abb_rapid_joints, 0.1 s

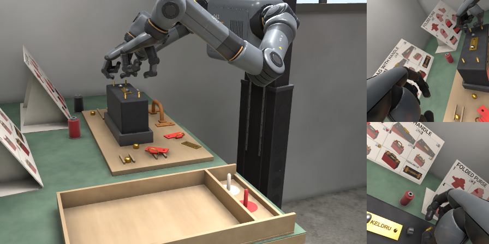R joints 43 41 -45 122 25 -112 87, 545 -126 196, -1 0 -100, 88 -48 -1, 9, tips 17 29 107, 25 64 109, 6 44 75, -13 40 67. L joints 50 39 -11 88 71 -96 -23, 651 216 275, -2 1 -100, -55 83 2, 12, tips 16 -26 108, 26 -66 109, 6 -44 75, -13 -40 67. Torso joints 695. Base. Camera 1210 1171 519, -57 -76 -32, -80 59 1
T_ROB_R: MoveAbsJ [42.7,41.1,-45.3,122.2,25.1,-112.2,87.3], vmax, fine, tool0;
T_ROB_R: g_MoveTo 8.6;
T_ROB_R: Set_thumb [17.4,28.7,107.4];
T_ROB_R: Set_index [25.5,63.8,109.1];
T_ROB_R: Set_middle [5.6,43.9,74.9];
T_ROB_R: Set_ring [-13.1,40.3,66.8];
T_ROB_L: MoveAbsJ [50.3,39.5,-10.5,87.6,70.7,-95.5,-23.3], vmax, fine, tool0;
T_ROB_L: g_MoveTo 12.0;
T_ROB_L: Set_thumb [16.5,-26.5,107.9];
T_ROB_L: Set_index [25.7,-66.2,109.1];
T_ROB_L: Set_middle [5.6,-43.7,75.0];
T_ROB_L: Set_ring [-13.1,-40.1,66.5];
Set_torso [695.0];
Set_base [0.0,0.0,0.0];

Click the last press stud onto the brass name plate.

T_ROB_R: MoveAbsJ [43.7,43.8,-42.0,123.3,28.8,-112.0,84.5], vmax, fine, tool0;
T_ROB_R: g_MoveTo 8.7;
T_ROB_R: Set_thumb [17.4,28.2,108.0];
T_ROB_R: Set_index [25.4,64.0,109.1];
T_ROB_R: Set_middle [5.6,44.1,75.1];
T_ROB_R: Set_ring [-13.1,40.3,67.0];
T_ROB_L: MoveAbsJ [48.8,38.1,-11.9,93.3,67.9,-94.9,-16.2], vmax, fine, tool0;
T_ROB_L: g_MoveTo 11.5;
T_ROB_L: Set_thumb [17.5,-26.6,107.9];
T_ROB_L: Set_index [25.4,-65.6,109.4];
T_ROB_L: Set_middle [5.6,-43.9,74.5];
T_ROB_L: Set_ring [-13.3,-40.2,66.2];
